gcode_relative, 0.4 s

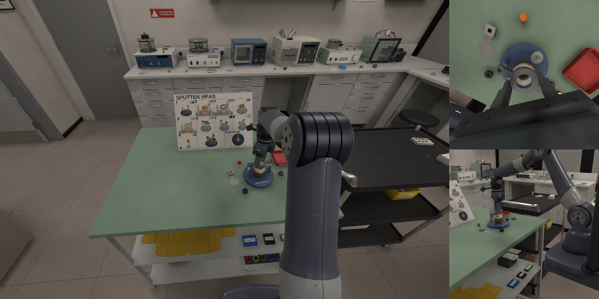R 595 22 103, 0 0 -100, 87 -49 0, 55. Base. Head 3 40. Camera 26 157 649, 76 3 -65, 4 -100 0

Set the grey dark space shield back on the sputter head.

G91 G1 X0.0 Y0.5 Z-5.1 A0.0 B0.0 C0.0 S47.5
